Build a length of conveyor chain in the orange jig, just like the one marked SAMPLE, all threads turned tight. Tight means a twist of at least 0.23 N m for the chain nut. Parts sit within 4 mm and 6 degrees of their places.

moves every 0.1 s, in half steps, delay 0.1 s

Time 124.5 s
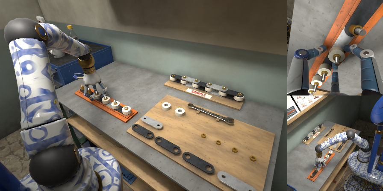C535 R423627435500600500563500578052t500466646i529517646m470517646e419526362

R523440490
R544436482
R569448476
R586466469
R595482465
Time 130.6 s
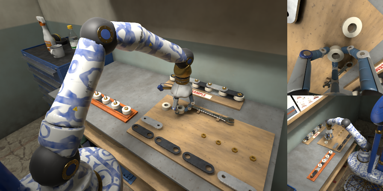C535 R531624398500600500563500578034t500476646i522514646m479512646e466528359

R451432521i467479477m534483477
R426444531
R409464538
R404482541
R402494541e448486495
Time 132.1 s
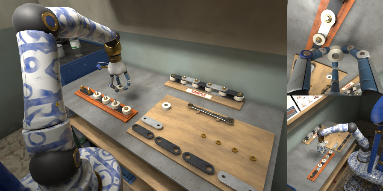C535 R455611428501600499563500578034t500476646i522513646m479512646e431519356

R400498544e461516519
R400500542t500526486i467479477m535483477e459520519
R400500542e461522521
R402500541e461526523
R404500541
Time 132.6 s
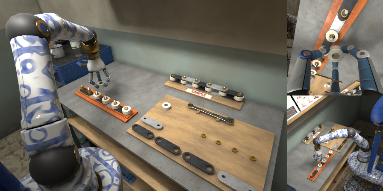C535 R427611440501600499563500578034t500476646i523513646m479513646e420525362

R411504538
R426508531
R449514521
R472516513
R489510506
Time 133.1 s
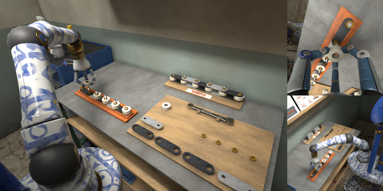C535 R409614447501600499563500577034t500476646i523513646m479513646e414533368

R496502501
hold
hold
hold
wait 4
R502512500
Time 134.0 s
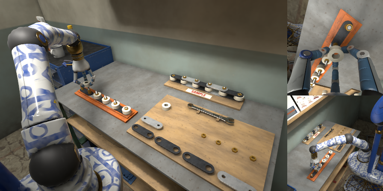C535 R409614447500600500563500578034t500476646i523513646m479513646e414533368

R502524500
R502528500
R502526500
R500518500
R500510500
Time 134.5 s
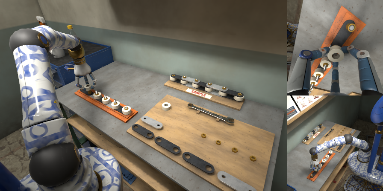C535 R409621447500600500563500578034t500476646i523513646m479513646e413534369

R500506500
R500504500
R500502500
hold
hold
R500506500
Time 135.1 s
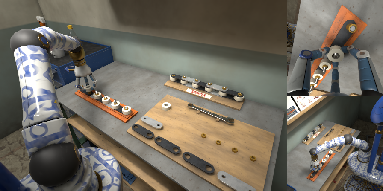C535 R409622447500600500563500578034t500476646i523513646m479513646e413534370

R500514500
R500520498
R502522498
R500518500
R500512502
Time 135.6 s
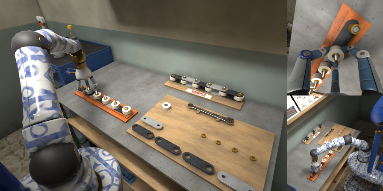C535 R409627447500600500563500578034t500476646i523513646m479513646e413536371

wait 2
Rt500520491i473484484m527487485
Rt500507497i490494496m510495496
Rt500499500i500500501m500500501
Rt500499500i501500500m499500500
Rt500499500i501501500m499501500
Rt500499499i501501499m499501499
Rt500495500i504503500m494503500
Rt500492501i505503500m493504500
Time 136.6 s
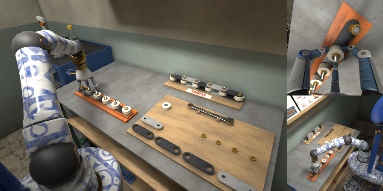C535 R409628447500600500563500578040t500472646i525515646m477514646e413536371

Rt500494501i504502500m494503500
Rm497501500
hold
hold
R502480498
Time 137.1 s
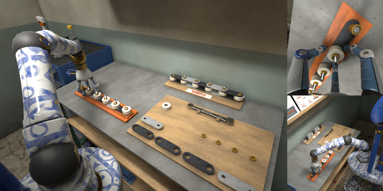C535 R409628447500600500563500578052t500466647i530517646m470517646e413536371

R506458497
R523442490
R546436484
R569448474
R584466467
